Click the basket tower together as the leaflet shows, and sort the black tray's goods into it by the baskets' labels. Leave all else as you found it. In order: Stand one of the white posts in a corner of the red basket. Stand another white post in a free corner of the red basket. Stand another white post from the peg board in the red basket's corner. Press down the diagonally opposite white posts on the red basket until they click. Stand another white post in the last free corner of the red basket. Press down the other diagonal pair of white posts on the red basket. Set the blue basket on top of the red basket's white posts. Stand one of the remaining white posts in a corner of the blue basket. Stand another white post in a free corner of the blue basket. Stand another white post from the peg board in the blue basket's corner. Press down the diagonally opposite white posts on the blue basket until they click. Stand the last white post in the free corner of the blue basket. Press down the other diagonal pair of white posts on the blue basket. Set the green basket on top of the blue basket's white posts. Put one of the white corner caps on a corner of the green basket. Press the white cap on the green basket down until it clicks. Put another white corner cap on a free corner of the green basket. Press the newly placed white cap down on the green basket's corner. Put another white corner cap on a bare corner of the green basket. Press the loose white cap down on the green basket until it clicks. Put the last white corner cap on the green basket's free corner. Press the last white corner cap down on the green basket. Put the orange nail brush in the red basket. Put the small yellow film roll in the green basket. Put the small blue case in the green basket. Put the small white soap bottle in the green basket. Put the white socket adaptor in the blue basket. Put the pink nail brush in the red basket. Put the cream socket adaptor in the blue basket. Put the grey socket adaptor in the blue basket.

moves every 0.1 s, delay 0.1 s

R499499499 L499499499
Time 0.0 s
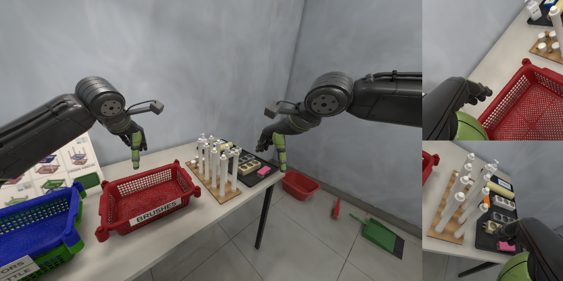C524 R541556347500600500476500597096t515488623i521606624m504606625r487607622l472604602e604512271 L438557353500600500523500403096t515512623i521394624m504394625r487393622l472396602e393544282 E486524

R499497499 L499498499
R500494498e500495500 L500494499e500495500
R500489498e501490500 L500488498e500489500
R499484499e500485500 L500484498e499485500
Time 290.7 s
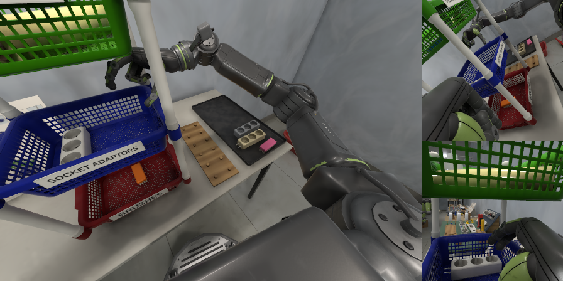C548 R451543331454561435417445507065t515507624i524587626m506587626r490540566l479539559e554559336 L380548234519595525441531425000t521456580i517452624m506456574r490460566l478461559e384562163 E478548

R532495524522493511500
R525499520524493510500
R521503517525493509500e505496499
R522506517523495508500
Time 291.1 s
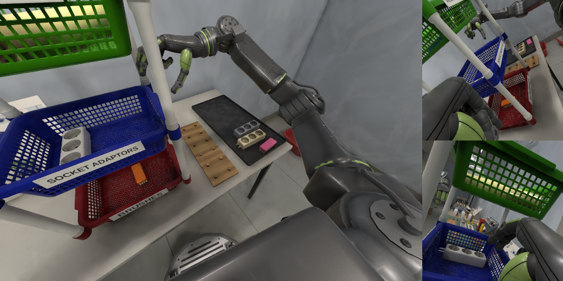C548 R464541341449572453427435480065t515507624i524587626m506587626r490540566l479539559e559560335 L380548234519595525441531425000t521456580i517452624m506456574r490460566l478461559e384562163 E478548

R531511519517502502500
R540519521509510495500
R547527515502516490500
R547531508499518489500e555503476
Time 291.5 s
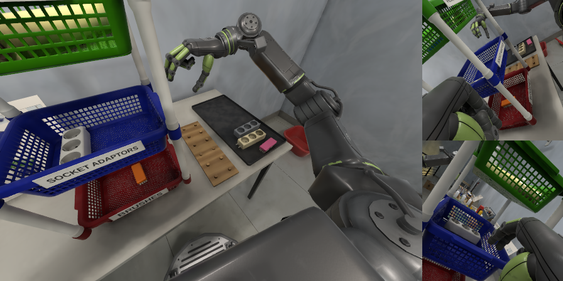C548 R479548350447581473424441471065t515507624i524587626m506587626r490540566l479539559e569560333 L380548234519595525441531425000t521456580i517452624m506456574r490460566l478461559e384562164 E478548

R530520502499512493500
R510506500
hold
hold
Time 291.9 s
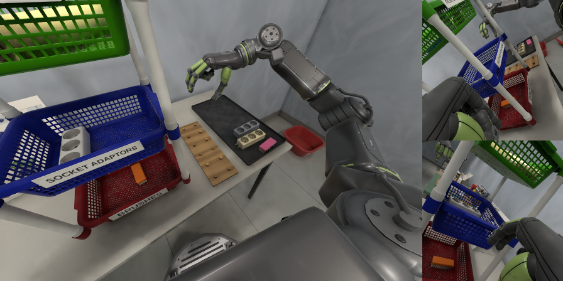C548 R489556351451585480416447484065t515507624i524587626m506587626r490540566l479539559e584561326 L380548234519595525441531425000t521456580i517452624m506456574r490460566l478461559e384562164 E478548

hold
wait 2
R501500501
hold
hold
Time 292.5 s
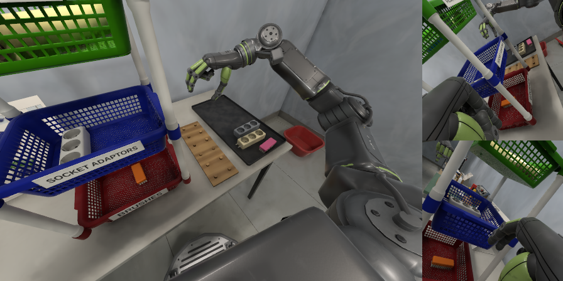C548 R490556352451585479416448484065t515507624i524587626m506587626r490540566l479539559e584561326 L380548234519595525441531425000t521456580i517452624m506456574r490460566l478461559e384562164 E478548

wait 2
R501501500
R502504500500501499500
R504508501499502498500e500508499
R505511502499502498500e500513498
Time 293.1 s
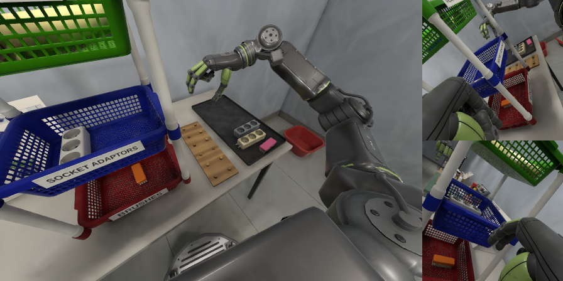C548 R490557351452585480416449484065t515507624i524587626m506587626r490540566l479539559e584561326 L380548234519595525441531425000t521456580i517452624m506456574r490460566l478461559e384562164 E478548

R506514502499502498500e501515497
R507517502500503497500e503517495
R509520502499505497500e503519494
R511523503499506496500e504521492
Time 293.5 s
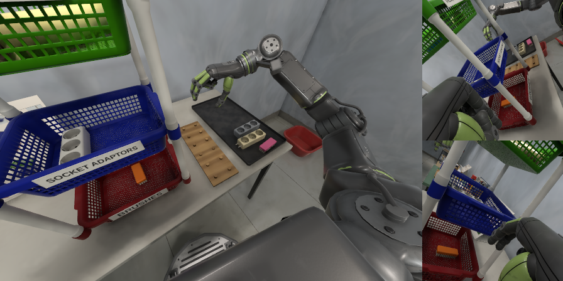C548 R493564352454587481413452489065t515507624i524587626m506587626r490540566l479539559e584568325 L380548234519595525441531425000t521456580i517452624m506456574r490460566l478461559e384562164 E478548

R514526505499507495500e505523490
R517527506499508495500e506524488
R519527506499510494500e507523486
R523529507498512493500e508524483
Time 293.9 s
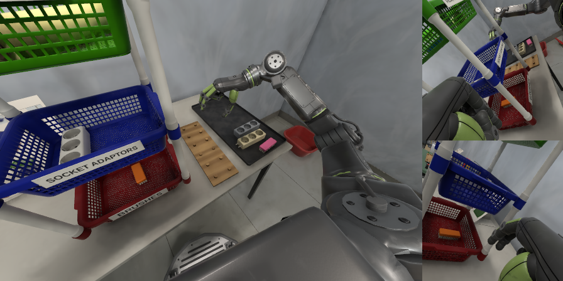C548 R499576354459590484409458500065t515507624i524587626m506587626r490540566l479539559e587578320 L380548234519595525441531425000t521456580i517452624m506456574r490460566l478461559e384562164 E478548

R526530507498513493500e509524481
R529531507498514492500e510523479
R532530507498515491500e510520478
R535530506498516491500e511518476
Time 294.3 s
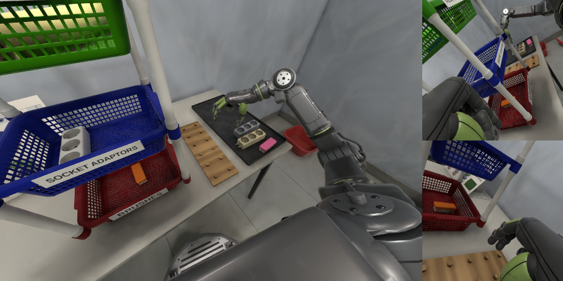C548 R511589357466594489407469520065t515507624i524587626m506587626r490540566l479539559e591588312 L380548234519595525441531425000t521456580i517452624m506456574r490460566l478461559e384562164 E478548

R538529505499517491500e512517474
R540527504499517490500e512514474
R541524503498517489500e511510476
R542522501498517489500e511508476
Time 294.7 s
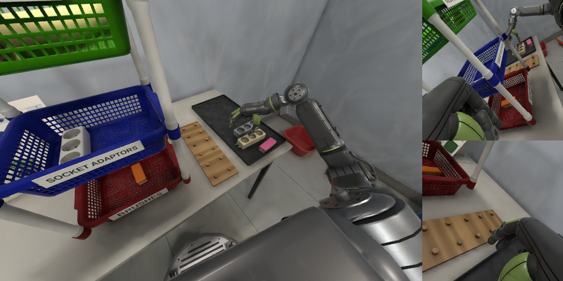C548 R529602359478597494412483545065t515507624i524587626m506587626r490540566l479539559e596596300 L380548234519595525441531425000t521456580i517452624m506456574r490460566l478461559e384562164 E478548

R541519499499516490500e511506476
R539516499499515490500e511503478
R537513498499514491500e510501481
R534510497499512492500e508501483
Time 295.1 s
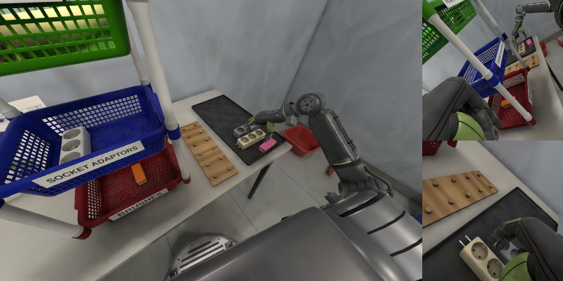C548 R547611359491600496424496565065t515507624i524587626m506587626r490540566l479539559e601599290 L380548234519595525441531425000t521456580i517452624m506456574r490460566l478461559e384562164 E478548

R529507497499510492500
R523505497499509493500
R518504498500507495500
R512502499500504497500
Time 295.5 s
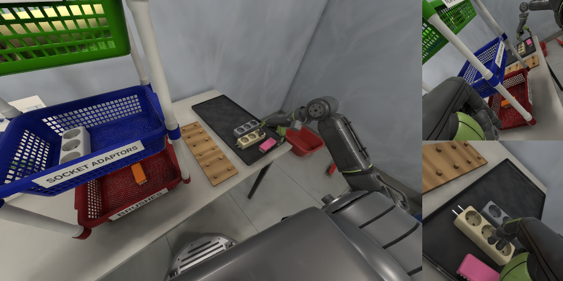C548 R560614357501600496435504576065t515507624i524587626m506587626r490540566l479539559e604599283 L380548234519595525441531425000t521456580i517452624m506456574r490460566l478461559e384562164 E478548

R506501500500502498500
hold
hold
hold
R500500501
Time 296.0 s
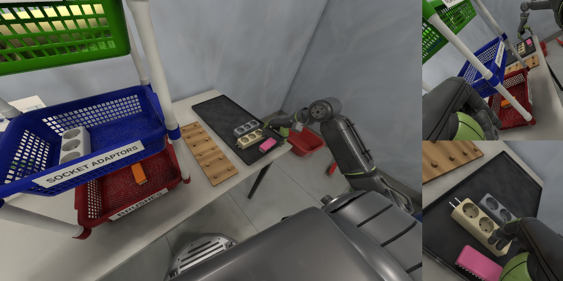C548 R563614357503600496437505578065t515507624i524587626m506587626r490540566l479539559e605599281 L380548234519595525441531425000t521456580i517452624m506456574r490460566l478461559e384562164 E478548

hold
R499501501
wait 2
R498514501503500503500t500502500i500499500m500498500
R496527501506499505500t500505500i500496500m500495500
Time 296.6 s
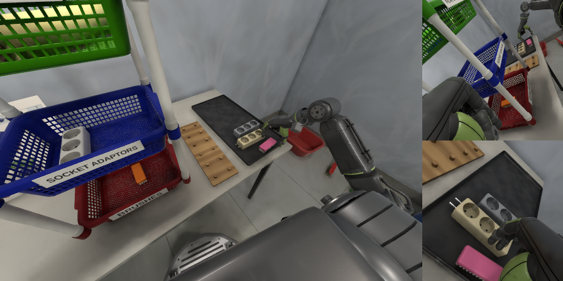C548 R562615357503600497437504578065t515507624i524587626m506587626r490540566l479539559e605599281 L380548234519595525441531425000t521456580i517452624m506456574r490460566l478461559e384562164 E478548

R497528501505499504500
R499520501t500504500i500496500m500495500
R500512501t500504500i500496500m500494500
Rt500504500i500495500m500494500
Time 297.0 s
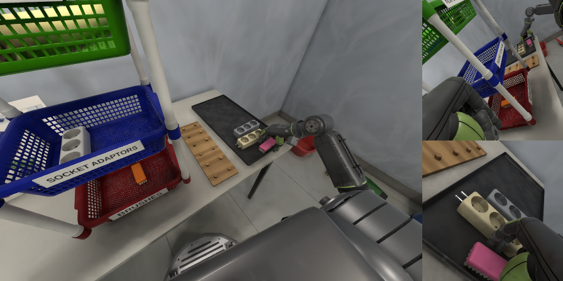C548 R561626357498600503437497577055t515512624i524583626m506581626r490540566l479539559e601607274 L380548234519595525441531425000t521456580i517452624m506456574r490460566l478461559e384562164 E478548

Rt500504500i500495500m500494500
Rt500504500i500495500m500494500
Rt500504500i500494500m500494500
Rt500504500i500494500m500494500
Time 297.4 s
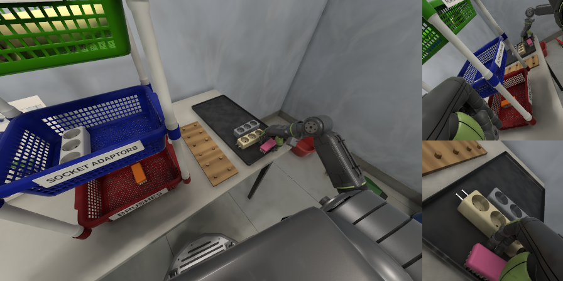C548 R561626357498600503437497577044t515517624i524576626m506574626r490540566l479539559e600607273 L380548234519595525441531425000t521456580i517452624m506456574r490460566l478461559e384562164 E478548

Rt500504500i500494500m500494500
Rt500504500i500494500m500494499
Rt500505500i500494500m500493499
Rt500500499i500496500m500499499
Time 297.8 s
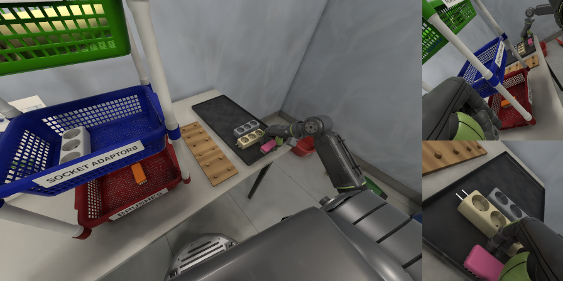C548 R561626357498600503437497577034t515520625i524569626m506568626r490540566l479539559e601607273 L380548234519595525441531425000t521456580i517452624m506456574r490460566l478461559e384562164 E478548

Rt500506499i499497499m500497499
Rt501513498i499495499m500495498r500500497l500501498
Rt501517497i499494498m500493497l501500497
Ri499493498r500500497l501501497
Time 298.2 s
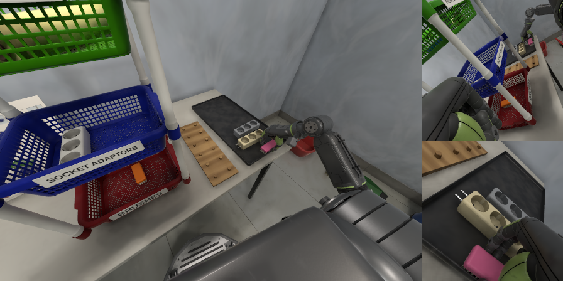C548 R561626357498600503437497577032t515521624i524568626m506567626r490540564l478539558e600607273 L380548234519595525441531425000t521456580i517452624m506456574r490460566l478461559e384562164 E478548

Rt501516497i499491498m500491497r500500497l501501498
Ri499492498r500500497l501500498
Rl500500498
Rr500500497l500500498
hold
R500499501r500501497l500501498
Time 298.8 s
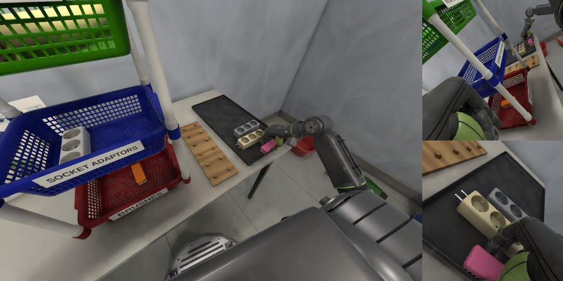C548 R561626357498600503437497577031t515521625i524568625m507566625r490540560l479540554e601607273 L380548234519595525441531425000t521456580i517452624m506456574r490460566l478461559e384562164 E478548

R500493501
R500485501
R500480501r499501499l500501499
R500480501
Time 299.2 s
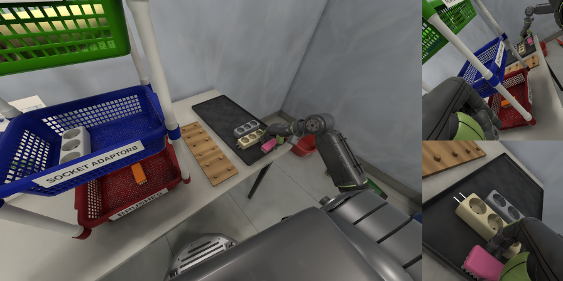C548 R561623357498600503437497577031t515521625i524567625m507566625r490541557l479541552e601606275 L380548234519595525441531425000t521456580i517452624m506456574r490460566l478461559e384562164 E478548

R500487501
Rr500502499l500500499
hold
hold
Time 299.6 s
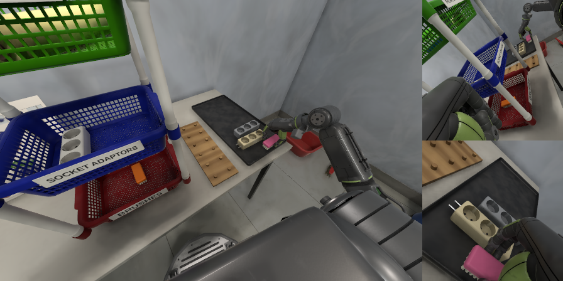C548 R561617357498600503437497577031t515521625i524567625m507566625r490543556l478542551e603603277 L380548234519595525441531425000t521456580i517452624m506456574r490460566l478461559e384562164 E478548

R493484500500492504500
R483469499501484509500
R469472498502480511500
R455483497502477512500
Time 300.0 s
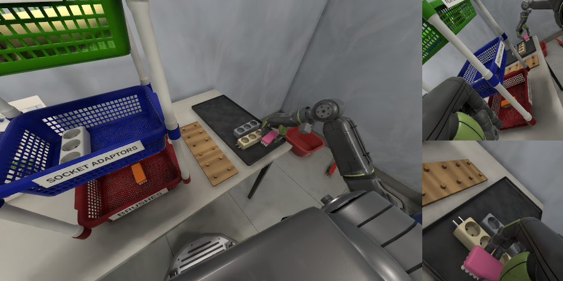C548 R556609357489599503426490566031t515521625i524567625m507566625r490543556l478542551e603602280 L380548234519595525441531425000t521456580i517452624m506456574r490460566l478461559e384562164 E478548

R447491497502476513500
R445495496502477514500e477512522
R444496495502477514500e471514523
R444494495502476514500e468512526
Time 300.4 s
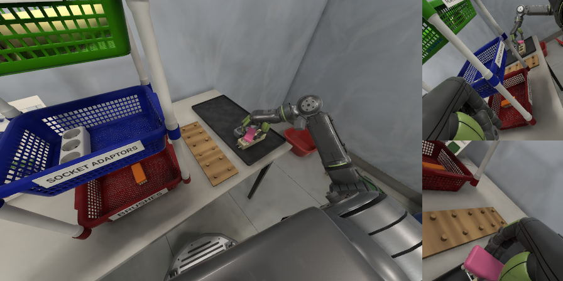C548 R532605354469595499411472536031t515521625i524567625m507566625r490543556l478542551e597603290 L380548234519595525441531425000t521456580i517452624m506456574r490460566l478461559e384562164 E478548

R445492496502477513500e464510528
R445491497502477513500
R445491498502477514500
R445492498502477514500
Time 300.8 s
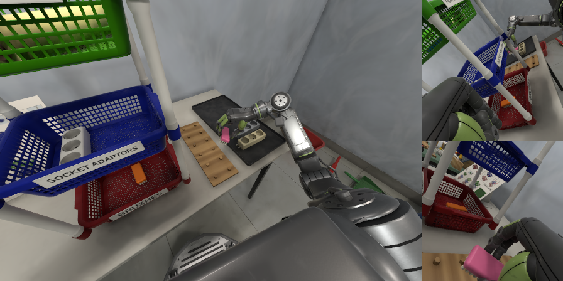C548 R506601352454588487412453502031t515521625i524567625m507566625r490543556l478542551e581608302 L380548234519595525441531425000t521456580i517452624m506456574r490460566l478461559e384562164 E478548

R445493497503477513500
R447494495503477513500
R452496491502479512500
R460498489501482510500
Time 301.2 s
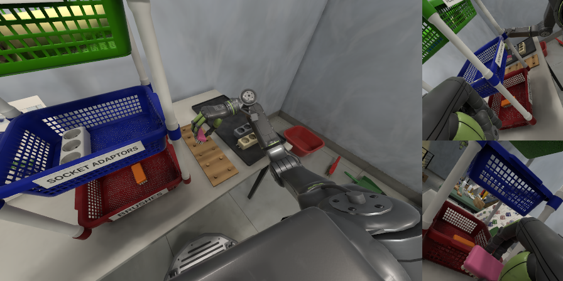C548 R482599349444578472427438471031t515521625i524567625m507566625r490543556l478542551e559608313 L380548234519595525441531425000t521456580i517452624m506456574r490460566l478461559e384562163 E478548

R478499493501490506500
hold
R502499500
Rm499493498
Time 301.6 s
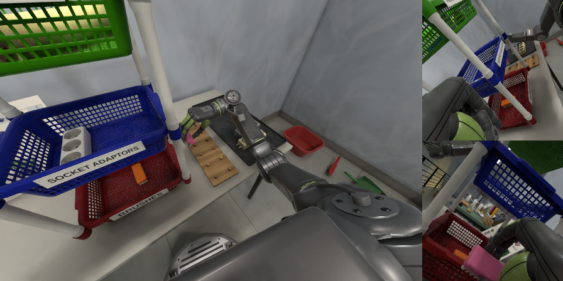C548 R474598346443574465436433462031t515520625i524567625m507566625r490543556l478542551e548607317 L380548234519595525441531425000t521456580i517452624m506456574r490460566l478461559e384562164 E478548

hold
hold
hold
hold
hold
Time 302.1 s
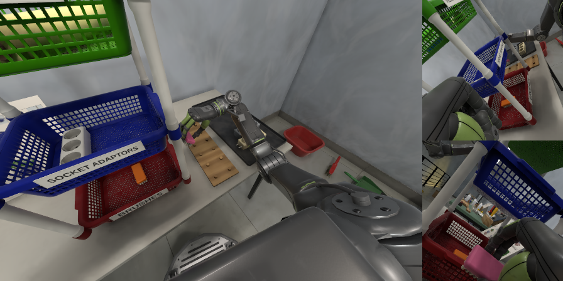C548 R474598346443574466436433462031t515521625i524567625m506566626r490543556l478542551e548607316 L380548234519595525441531425000t521456580i517452624m506456574r490460566l478461559e384562164 E478548

R486500491496500503500
R470501481493500506500
R460502475491501507500
R457504473492501507500e483513486
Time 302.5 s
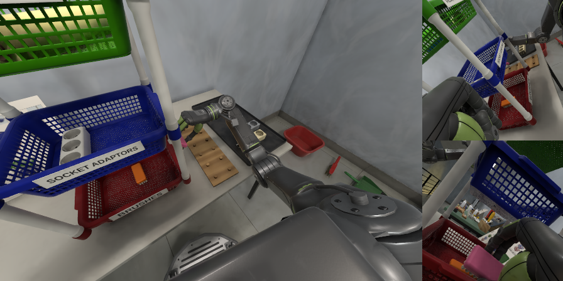C548 R464598341439568461440427467031t515521625i524567625m506566626r490543556l478542551e544609314 L380548234519595525441531425000t521456580i517452624m506456574r490460566l478461559e384562163 E478548

R457508473495500504500e490507493
R458513474499499499500e493499501
R463518478505498492500e494491509
R471521483511498486500e491487512
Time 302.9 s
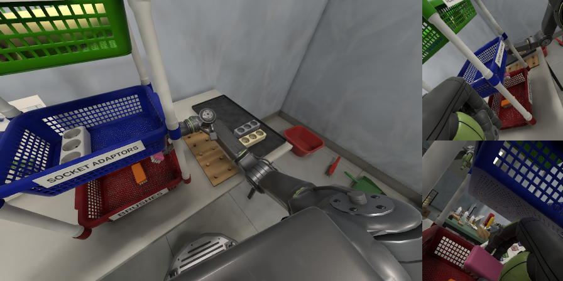C548 R445603329438566457441425470031t515521625i524567625m506566626r490543556l478542551e539613311 L380548234519595525441531425000t521456580i517452624m506456574r490460566l478461559e384562164 E478548

R482521490514498483500e491485514
R491518495515497482500
R497516499515497481500
R500516500515498481500
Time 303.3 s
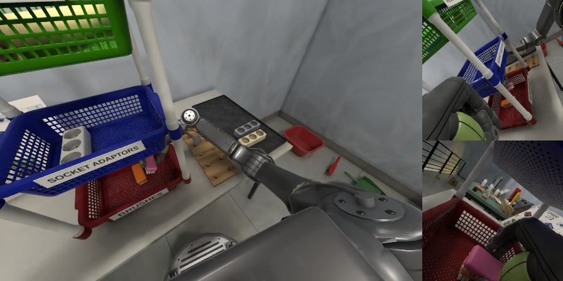C548 R439613325460587470426450454031t515521625i524567625m506566626r490543556l478542551e535606316 L380548234519595525441531425000t521456580i517452624m506456574r490460566l478461559e385562164 E478548

R502517500515498482500
R503519501515498483500
R502520501512498486500
R502519500507499490500
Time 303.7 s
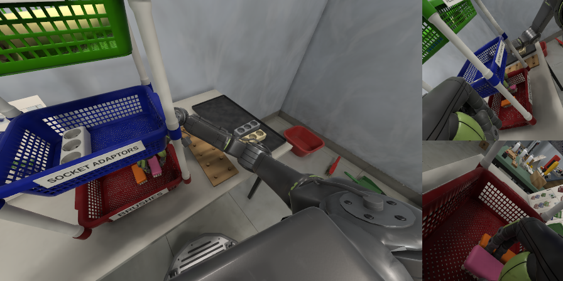C548 R440622326486599490419483444031t515521625i524567625m506566626r490543556l478542551e532599321 L381548234519595525441531425000t521456580i517452624m506456574r490460566l478461559e385562164 E478548

R502511500503500495500
hold
R501499500
hold
hold
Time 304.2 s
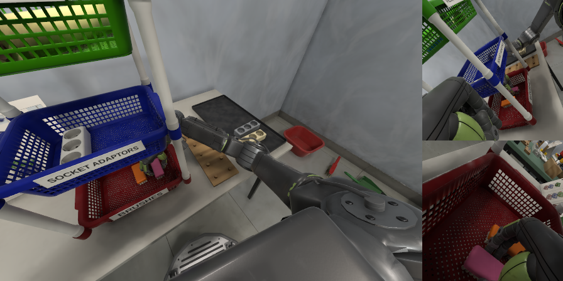C548 R441626326493600495418491443031t515521625i524567625m506566626r490543556l478542551e530598322 L381548234519595525441531425000t521456580i517452624m506456574r490460566l478461559e384562164 E478548

hold
Rt501509498i500497499m500496499
Rt501500500i500499500m500499500
R500498500t500498500i500502500m500502500
Rt500496500i500504500m500504500
R501497500t500491500i500512500m500514500r500499502l500499501
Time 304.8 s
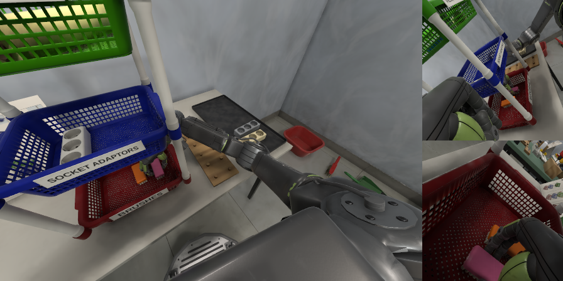C548 R441626326493600495418491443034t515519625i524568626m506567626r490543556l478542551e530598322 L381548234519595525441531425000t521456580i517452624m506456574r490460566l478461559e384562164 E478548

R501495500t500483499i500520499m500521499r500496504l501497503
R500487500494504502500t500488500i500516500r500499505l501498505
R498480499486508504500t500494500m500509499r500499503
R498481499480510505500r500501504
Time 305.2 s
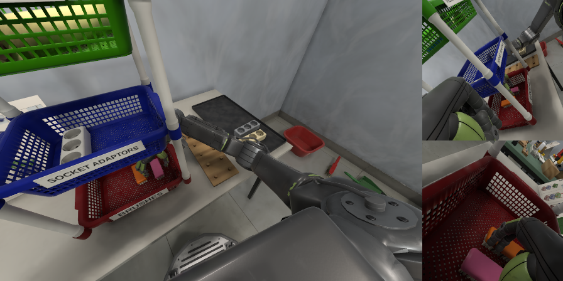C548 R440623326492599491417488445067t515505624i524587625m506586625r490541559l478539554e530598322 L381548234519595525441531425000t521456580i517452624m506456574r490460566l478461559e385562164 E478548

R498484499478512505500t500501500l500501503
R499486499477513503500r500501503
R501486499476513501500r500500502l500500502
R504484500476512499500l500500501
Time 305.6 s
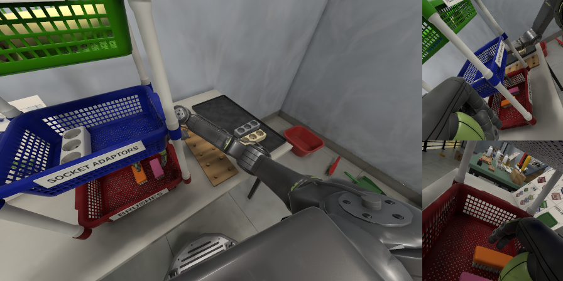C548 R439616324481591463411468468069t515505624i524589626m506589625r490542563l478540557e531601320 L381548234519595525441531425000t521456580i517452624m506456574r490460566l478461559e384562164 E478548

R508481502476512498500r500499501
R518477507477511498500r500499501l501500501
R529476514480509500500
R540479522491505507500r500499501
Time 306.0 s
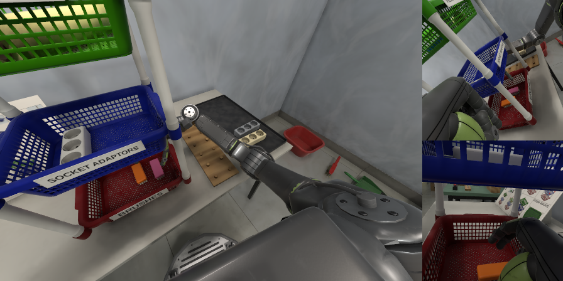C548 R442607324473573437407464498069t515505624i524589626m506589625r490541565l478540559e536605318 L381548234519595525441531425000t521456580i517452624m506456574r490460566l478461559e385562164 E478548

R546484526504500514500
R539490523514497517500
R529496518519495516500
R522499515522494514500
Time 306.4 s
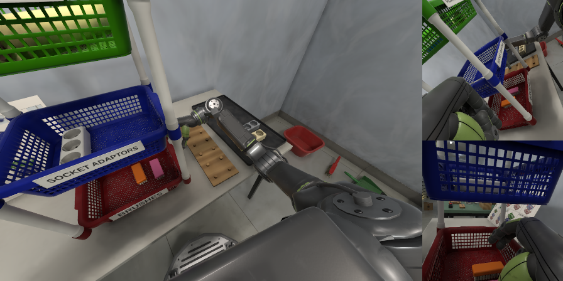C548 R459599334460568438414448499069t515505624i524589626m506589625r490540566l479540559e547606317 L380548234519595525441531425000t521456580i517452624m506456574r490460566l478461559e384562164 E478548

R519501514523493513500
R519502514523493513500
R521503515521495512500
R529504518513506505500e526500496
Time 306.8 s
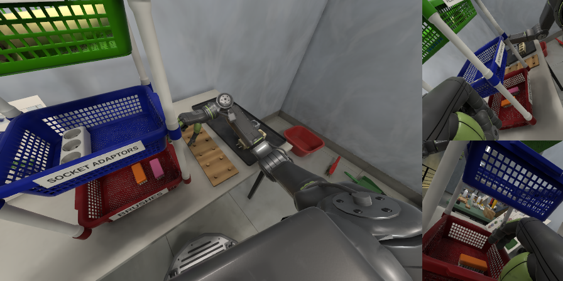C548 R468600342449576459428437471069t515505624i524589626m506589625r490540566l479540559e551605317 L380548234519595525441531425000t521456580i517452624m506456574r490460566l478461559e384562164 E478548

R538505522504517497500
R545504520499523493500
R548503515498525492500
R549503513498526492500
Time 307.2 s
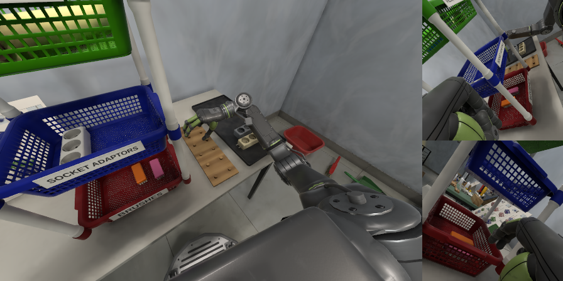C548 R483602351444580479422441480069t515505624i524589626m506589625r490540566l479540559e566606313 L380548234519595525441531425000t521456580i517452624m506456574r490460566l478461559e384562163 E478548

R549504512498526492500
R549506512498525492500
R548506512498525492500
R548506513498526492500
